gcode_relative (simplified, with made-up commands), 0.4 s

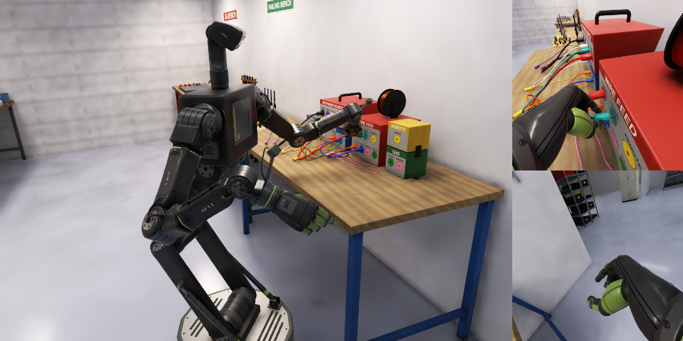R 456 -357 1021, 43 67 -61, 84 -55 -1, 19, tips 14 23 124, 15 71 125, 6 44 74, -10 40 66, -22 39 59. L 420 735 948, 40 40 -82, 69 -72 -1, 1, tips 10 -38 124, 15 -62 126, 7 -45 63, -10 -43 55, -22 -42 51. Base. Camera 623 -1182 1457, -36 87 -34, 93 36 -5

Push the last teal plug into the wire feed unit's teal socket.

T1 G91 G1 X1.4 Y0.8 Z-0.4
T2 G91 G1 X-6.7 Y-5.1 Z-1.1 A0.0 B0.0 C0.0 S0.0
T2 M100 (thumb) 1.1 0.7 0.4
T2 M100 (index) 0.0 -0.2 0.9
M100 (base) 0.1 0.1 -0.1
